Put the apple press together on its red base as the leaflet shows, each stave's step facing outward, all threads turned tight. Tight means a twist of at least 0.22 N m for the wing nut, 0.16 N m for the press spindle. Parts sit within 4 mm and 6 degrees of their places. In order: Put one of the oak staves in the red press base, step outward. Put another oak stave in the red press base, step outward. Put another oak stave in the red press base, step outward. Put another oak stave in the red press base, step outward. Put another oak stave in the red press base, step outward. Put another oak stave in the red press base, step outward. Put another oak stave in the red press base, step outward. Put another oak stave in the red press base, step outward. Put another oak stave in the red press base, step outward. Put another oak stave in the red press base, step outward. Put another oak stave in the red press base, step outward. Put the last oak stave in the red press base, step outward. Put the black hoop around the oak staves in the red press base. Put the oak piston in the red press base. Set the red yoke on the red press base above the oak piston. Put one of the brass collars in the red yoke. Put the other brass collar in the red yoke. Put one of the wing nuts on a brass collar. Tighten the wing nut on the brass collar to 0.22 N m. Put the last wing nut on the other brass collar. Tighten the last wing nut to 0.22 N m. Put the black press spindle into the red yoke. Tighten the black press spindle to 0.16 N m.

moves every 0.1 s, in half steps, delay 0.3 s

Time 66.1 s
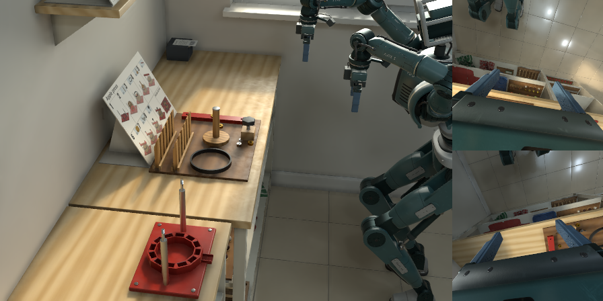C531 R582718789500600500485500401110e645677827 L610720689500600500485500401110e669679644

hold
R500496500 L500496500
R500488500e500488500 L500488500e500488500
R500478500e500476500 L500478500e500476500
R500466500e500464500 L500468500e500466500
R500458500e500460500 L500458500e500460500
R500448500e500456497 L500448500e500454503
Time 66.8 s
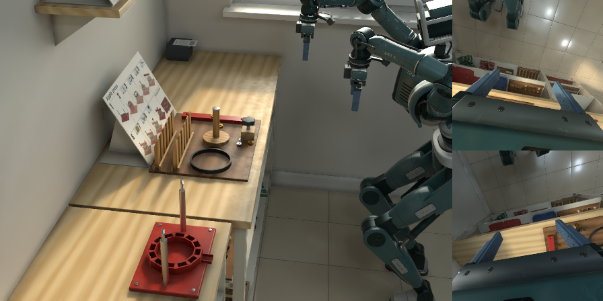C531 R582716789500600500485500401110e645674826 L610718689500600500485500401110e669676644

R500450500e500456497 L500448500e500454503
R501452498e500456497 L500452500e500456503
R500460500e500458500 L500460500e500458500
R500460500e500458500 L500460500e500458500
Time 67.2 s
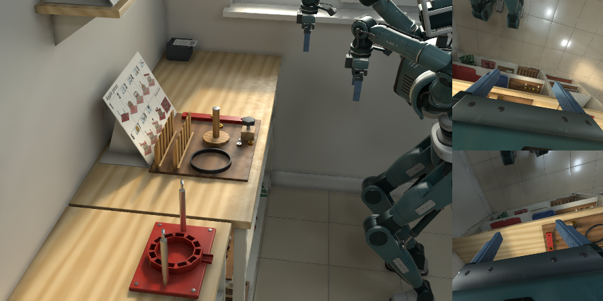C531 R582705789500600500485499401110e645666826 L610708689500600500485500401110e669667644

R500458500e500458500 L500458500e500458500
R500456500e500458500 L500456500e500458500
R500458500e500458500 L500460500e500458500
R500460500e500458500 L500460500e500458500
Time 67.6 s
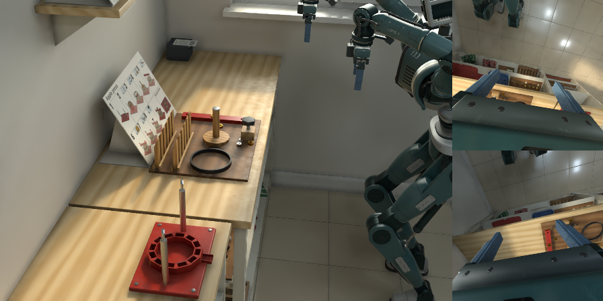C531 R582696789500600500485500401110e645657826 L610698689500600500485500401110e669658644

R500458500e500458500 L500458500e500458500
R500458500e500458500 L500456500e500458500
R500458500e500458500 L500458500e500458500
R500460500e499460502 L500462500e498460499
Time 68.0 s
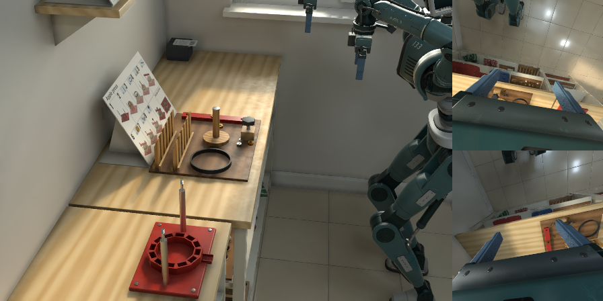C531 R582687789500600500485500401110e645648826 L610689689500600500485500401110e669649644

R500460500e499458502 L500462500e498460499
R500460500e500458500 L500460500e500458500
R500458500e500458500 L500458500e500458500
R500460500e500458500 L500460500e500458500
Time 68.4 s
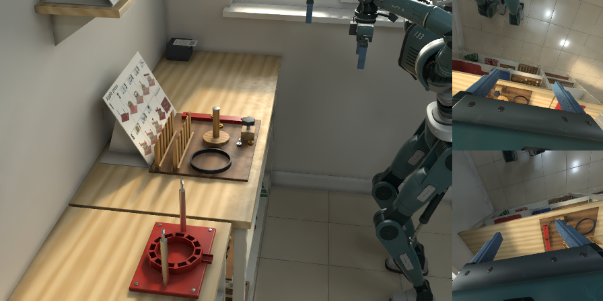C531 R582679789500600500485500401110e645639826 L610681689500600500485500401110e669641644

R500468500e499458504 L500466500e500462497
R500478500e499468504 L500478500e500470497
R500490500e500484503 L500490500e500486497
hold
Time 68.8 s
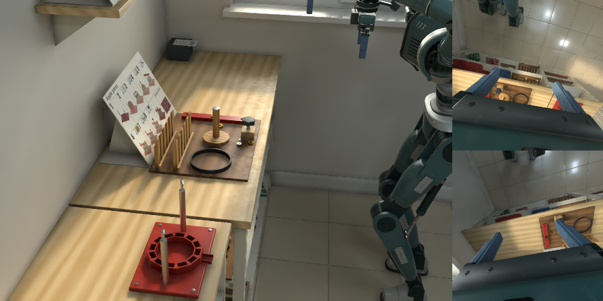C531 R582670789500600500485500401110e645630826 L610672689500600500485500401110e669632644

hold
hold
hold
hold
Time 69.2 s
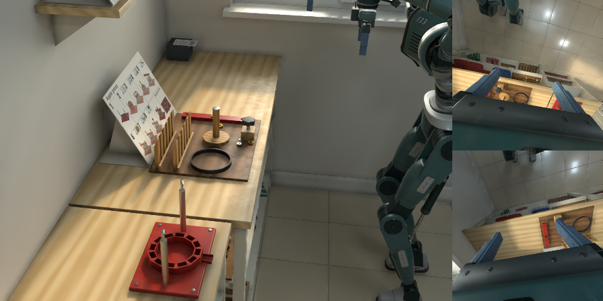C531 R582669789500600500485500401110e645628827 L610671689500600500485500401110e669630644

B501501501
B504504504
B509507507
B513510510
B516513513
B520516516
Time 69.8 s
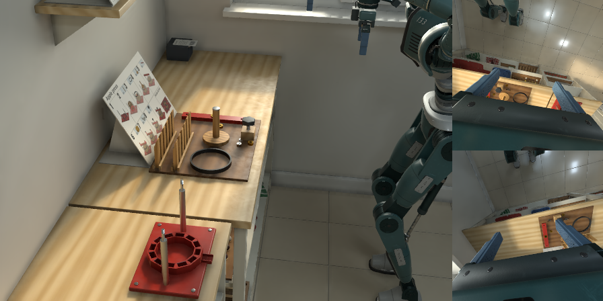C531 R581669787500600499485499401110e643628825 L610671688499600500486500401110e668630642

B523519519
B526522522
B529525525
B533528527
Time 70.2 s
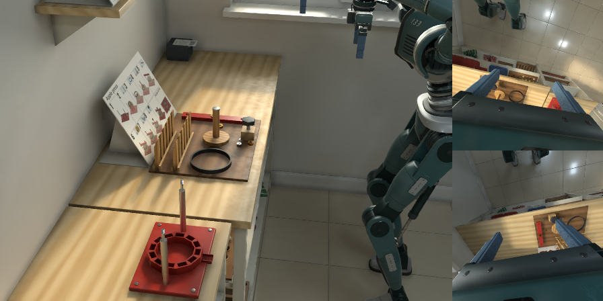C531 R571669777500600500489499401110e631628817 L605671679499600500490500400110e664630635

B536531530
B538532532
B540534534
B542536535
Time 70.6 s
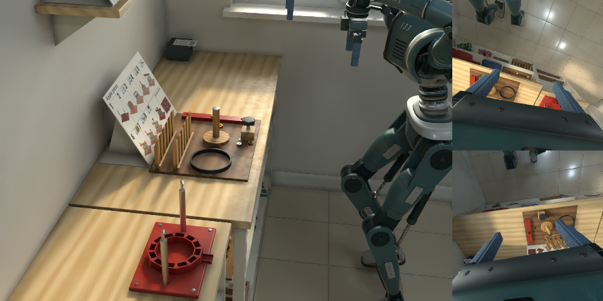C531 R556669758500600500497499400110e611628801 L596671663499600500498500400110e659630623

B543538536
B545539538
B546540539
B548541540
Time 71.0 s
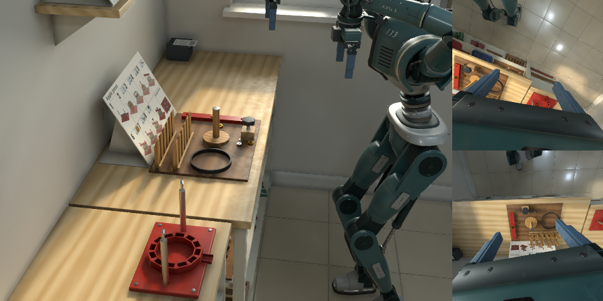C531 R537669730500600499507500400110e587628778 L587671640500600500508500400110e654630606

B548542541
B549543542
B549543541
B549542541
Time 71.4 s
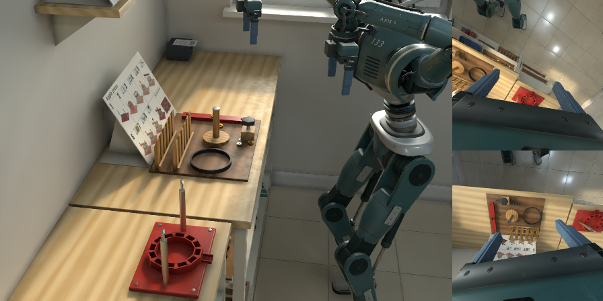C531 R519669696500600500519500402110e564628749 L579671612500600500519500402110e649630586

B548542541
B547541540
B546540539
B545539538
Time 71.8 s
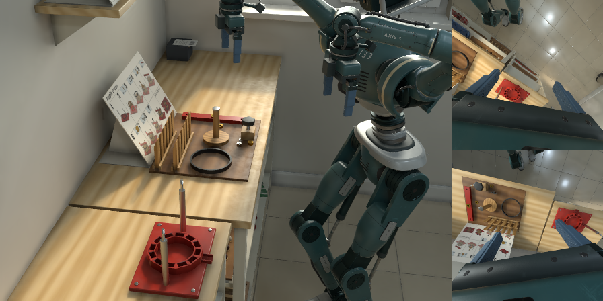C531 R505669658500600500531500405110e543628716 L575671582500600500531500405110e648630565

B543537536
B542536535
B539534533
B537532531
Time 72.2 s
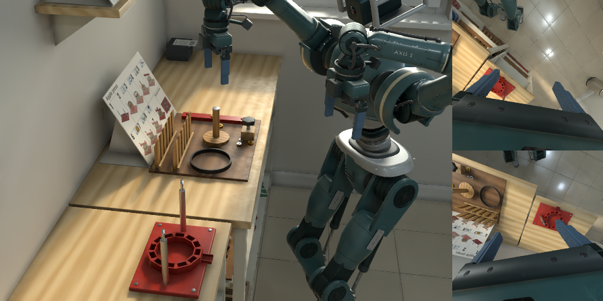C531 R496669622500600500541500409110e527628684 L574671554500600500542500409110e648630546

B534529529
B532527527
B529524524
B526521521
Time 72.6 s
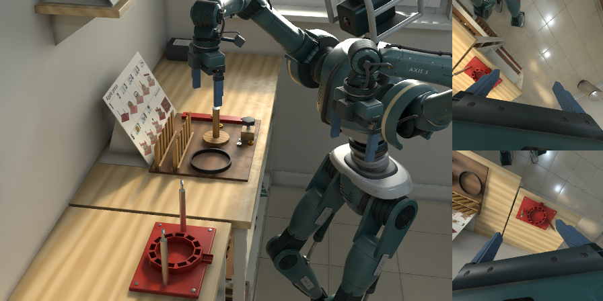C531 R492669590500600500550500413110e517628656 L576671530500600500551500414110e651630530

B522518519
B519516516
B515513512
B511509509
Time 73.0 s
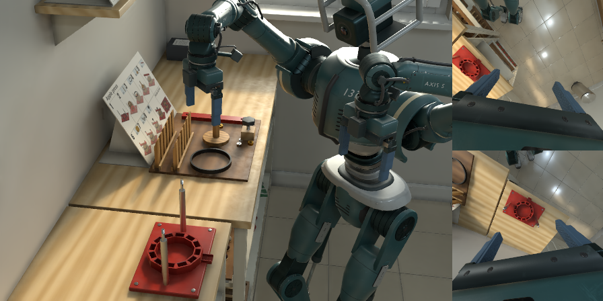C531 R491669568500600500556500417110e511628637 L579671514500600500556500417110e653630519

B507506506
hold
hold
hold
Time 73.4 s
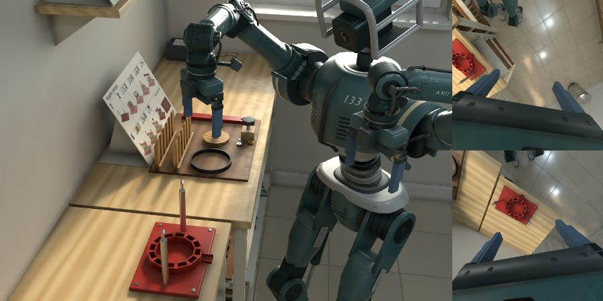C531 R491669556500600500559500419110e509628627 L581671506500600500559500419110e655630514

hold
hold
R495514519500518500460
R490532546500540500460
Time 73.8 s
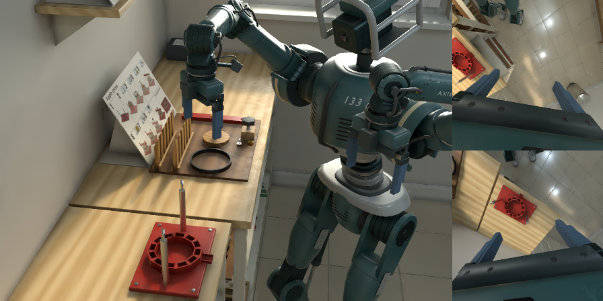C531 R491669556500600499559500419110e509628627 L581671506500600500559500420110e655630514

R483548572500562500460
R479560587500578500460e471494591
R478566594500586500460e463510598
R480568595500586500460e457526598
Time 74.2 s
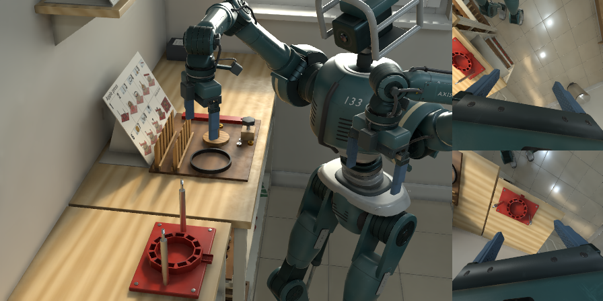C531 R489674562500600499542500409095e506626637 L581671505500600500559500420110e655630514

R479568597500588500460e460534598
R479568597500588500468e466542594
R479566597501588498500e467556593
R480566595501588498500e470568595
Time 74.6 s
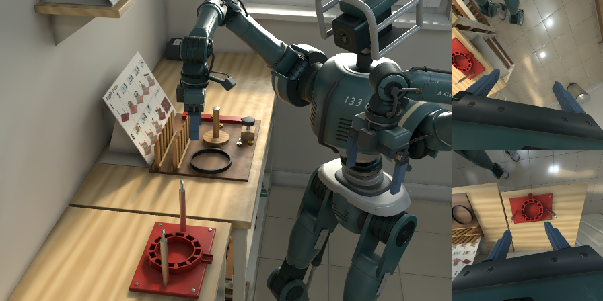C531 R485688582500600499482499402059e498630658 L581671505500600500559500420110e655630514

R479566597502588501500e479572597
R477564599502588501500e489578597
R479560600500588500500e502578597
R478556601500588500500e513578595
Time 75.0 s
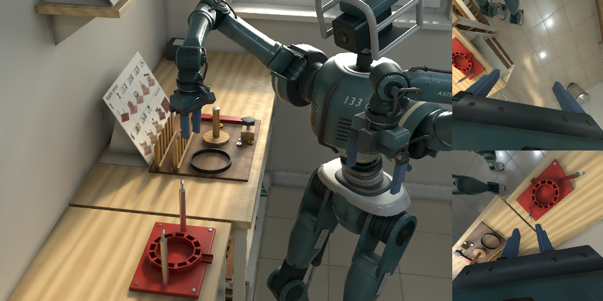C531 R481702602500600499426500433031e492643679 L581671505500600500559500420110e655630514

R477554603500588500500e525576592
R478552604501588498500e533580586
R477550606503588500500
R476546607502588501500
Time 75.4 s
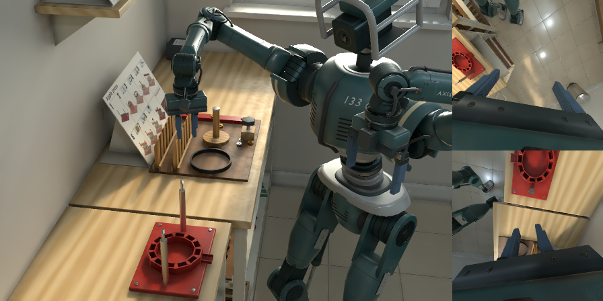C531 R476715624500600499400500491031e494660699 L581671505500600500559500420110e655630514

R476544607502586501500
R477542609500586500500
R476542610500586500500
R476542610502588501500
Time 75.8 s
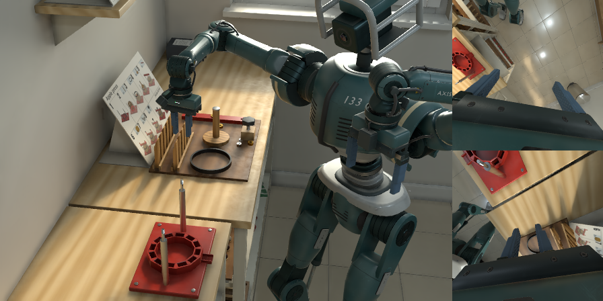C531 R471725646500600499415500553031e505677716 L581671505500600500559500420110e655630514

R475540609503588500500
R474542606500584500500
R478548594500574500500e544532518
R483554575502560501500e531526511
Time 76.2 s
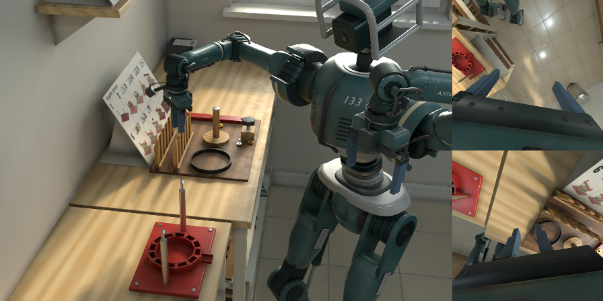C531 R467734670500600500464500593031e519688725 L581671505500600500559500420110e655630514

R490554543502536501500
R497550518
R498532503502502501500
R498514499
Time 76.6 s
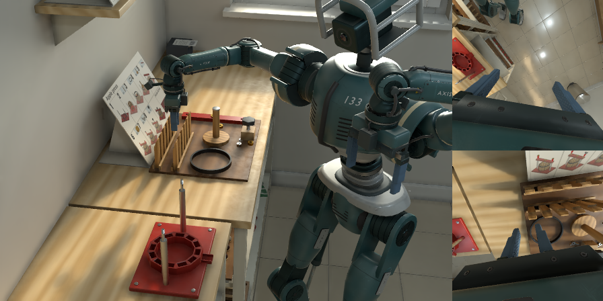C531 R462745688500600500513500599031e526693728 L581671505500600500559500420110e655630514

R498502499500500500500
hold
hold
hold
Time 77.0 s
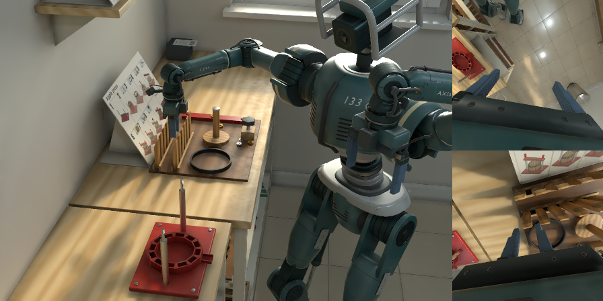C531 R462751689500600500516500599031e526693728 L581671505500600500559500420110e655630514

R502516497502500501500
R505532496503498502500
R505544496e493484500
R502546497e487476497
R501544498e485476496
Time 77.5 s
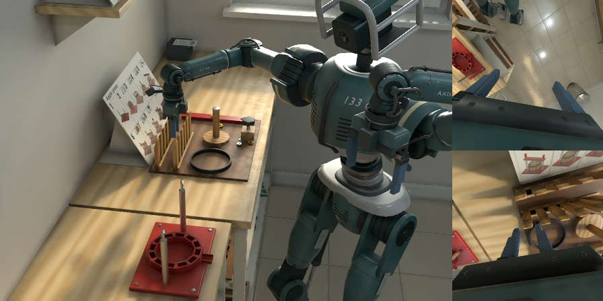C531 R463753689500600501516499599031e526692728 L581671505500600500559500420110e655630514

R501534498500500500469e490482497
R502520501e494490498
R500510500e494490498
hold
